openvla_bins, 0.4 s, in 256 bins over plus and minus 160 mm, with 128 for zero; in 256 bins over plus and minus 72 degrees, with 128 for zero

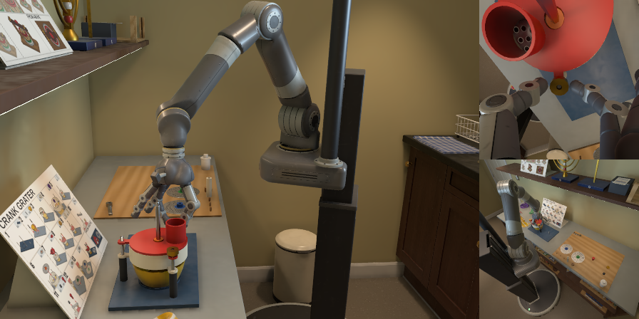R -182 166 1264, -1 98 18, -90 -9 43, 33, tips 0 -30 176, 30 114 165, 0 27 178, -30 114 166. Base. Camera 672, 3 -96 -28

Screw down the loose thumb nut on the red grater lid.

128 128 128 129 46 113 45 128 132 128 128 132 125 128 124 128 128 131 125 128 128 128
